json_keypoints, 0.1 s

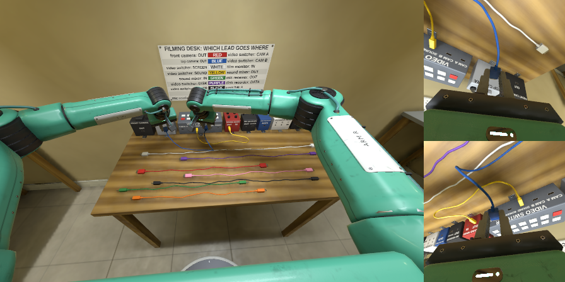R 710 -19 123, 39 -15 -91, 34 94 -1, 20. L 710 187 127, 39 16 -91, -38 92 0, 20. Base. Head -4 43. Camera 139 -5 561, 73 -5 -69, -7 -100 0
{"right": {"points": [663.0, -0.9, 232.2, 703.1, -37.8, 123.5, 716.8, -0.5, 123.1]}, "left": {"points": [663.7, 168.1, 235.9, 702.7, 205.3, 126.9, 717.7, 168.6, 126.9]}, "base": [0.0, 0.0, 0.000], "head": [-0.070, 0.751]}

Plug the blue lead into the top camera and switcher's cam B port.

{"right": {"points": [668.2, 40.7, 213.2, 715.7, 20.1, 104.5, 720.0, 39.7, 104.5]}, "left": {"points": [669.7, 191.3, 217.5, 715.9, 212.3, 108.4, 720.7, 192.8, 108.5]}, "base": [0.1, 0.0, 0.000]}
